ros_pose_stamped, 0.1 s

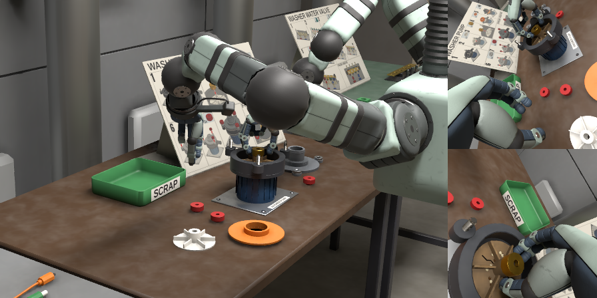R 428 6 118, -1 0 -100, 93 37 -1, 33, tips 12 17 105, 20 62 106, 5 62 105, -8 34 55. L 426 275 176, 0 0 -100, -47 88 0, 31, tips 13 -18 104, 20 -61 105, 5 -61 105, -8 -34 55. Base. Camera -330 1405 643, 49 -81 -32, -85 -53 3
right_pose: {position: {x: 0.4279, y: 0.0056, z: 0.1182}, orientation: {x: -0.561, y: -0.828, z: 0.003, w: 0.003}}
right_gripper: {position: 0.0331}
right_thumb: {thumb_x: 0.0120, thumb_y: 0.0166, thumb_z: 0.1045}
right_index: {index_x: 0.0202, index_y: 0.0624, index_z: 0.1056}
right_middle: {middle_x: 0.0053, middle_y: 0.0622, middle_z: 0.1052}
right_ring: {ring_x: -0.0082, ring_y: 0.0340, ring_z: 0.0553}
left_pose: {position: {x: 0.4260, y: 0.2752, z: 0.1759}, orientation: {x: 0.244, y: -0.970, z: -0.001, w: 0.002}}
left_gripper: {position: 0.0308}
left_thumb: {thumb_x: 0.0128, thumb_y: -0.0177, thumb_z: 0.1042}
left_index: {index_x: 0.0197, index_y: -0.0609, index_z: 0.1055}
left_middle: {middle_x: 0.0054, middle_y: -0.0613, middle_z: 0.1050}
left_ring: {ring_x: -0.0083, ring_y: -0.0338, ring_z: 0.0554}
base: {forward: 0.0000, left: 0.0000, turn_left: 0.000}

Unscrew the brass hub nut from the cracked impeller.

right_pose: {position: {x: 0.4294, y: 0.0079, z: 0.1195}, orientation: {x: -0.745, y: -0.667, z: 0.000, w: -0.002}}
right_gripper: {position: 0.0293}
right_thumb: {thumb_x: 0.0130, thumb_y: 0.0196, thumb_z: 0.1045}
right_index: {index_x: 0.0202, index_y: 0.0584, index_z: 0.1056}
right_middle: {middle_x: 0.0054, middle_y: 0.0592, middle_z: 0.1052}
right_ring: {ring_x: -0.0081, ring_y: 0.0340, ring_z: 0.0555}
left_pose: {position: {x: 0.4263, y: 0.2750, z: 0.1758}, orientation: {x: 0.244, y: -0.970, z: -0.001, w: 0.002}}
left_thumb: {thumb_x: 0.0131, thumb_y: -0.0175, thumb_z: 0.1045}
left_index: {index_x: 0.0197, index_y: -0.0608, index_z: 0.1055}
left_middle: {middle_x: 0.0054, middle_y: -0.0612, middle_z: 0.1051}
left_ring: {ring_x: -0.0082, ring_y: -0.0338, ring_z: 0.0555}
base: {forward: -0.0001, left: 0.0000, turn_left: 0.000}
